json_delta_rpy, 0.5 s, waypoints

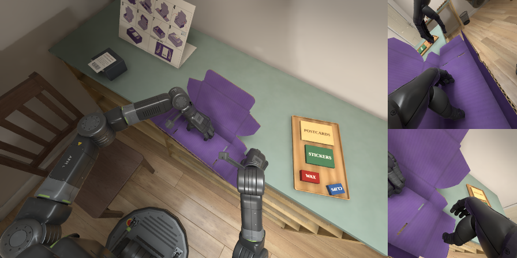R 594 -168 889, 3 3 -100, 99 -11 3, 55, tips 15 12 125, 21 82 126, 4 82 125, -13 82 122, -28 89 109. L 623 61 817, 0 -1 -100, -8 100 -1, 76, tips 15 2 124, 22 -86 126, 4 -93 125, -12 -94 121, -27 -95 107. Base. Camera 319 -62 1602, 37 18 -91, 54 -84 5

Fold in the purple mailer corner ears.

{"right": {"position": {"x": -52.8, "y": 74.4, "z": 30.5}, "rotation": {"roll": -1.8, "pitch": -2.4, "yaw": -0.4}, "grip": 0.49, "thumb": {"thumb_x": 0.0, "thumb_y": 3.9, "thumb_z": -0.3}, "index": {"index_x": 0.0, "index_y": -2.7, "index_z": 0.0}, "middle": {"middle_x": 0.0, "middle_y": -2.9, "middle_z": 0.0}, "ring": {"ring_x": 0.0, "ring_y": -1.8, "ring_z": 0.0}, "little": {"little_x": 0.0, "little_y": -6.3, "little_z": 0.4}}, "left": {"position": {"x": -0.1, "y": 0.5, "z": -13.3}, "rotation": {"roll": 1.3, "pitch": 0.2, "yaw": 0.4}, "grip": 0.80, "thumb": {"thumb_x": -0.2, "thumb_y": -4.0, "thumb_z": -0.2}, "index": {"index_x": -0.9, "index_y": -6.6, "index_z": -0.2}, "middle": {"middle_x": -0.7, "middle_y": -0.6, "middle_z": 0.5}, "ring": {"ring_x": -0.1, "ring_y": -0.1, "ring_z": 0.0}, "little": {"little_x": -0.1, "little_y": 0.1, "little_z": 0.2}}, "base": {"forward": -0.1, "left": 0.2, "turn_left": 0.0}}
